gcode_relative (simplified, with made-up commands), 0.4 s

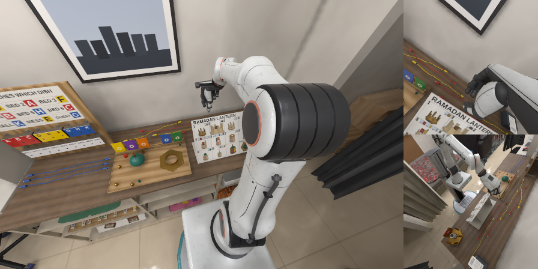R 645 -66 1117, -1 1 -100, 100 3 -1, 22, tips 21 45 177, 33 88 178, 9 88 178, -14 57 94, -31 56 85. Base. Head -15 48. Camera 17 136 1596, 65 -17 -74, -26 -97 0

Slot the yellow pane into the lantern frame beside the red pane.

G91 G1 X45.3 Y105.4 Z-14.1 A0.0 B0.5 C-0.5 S22.0
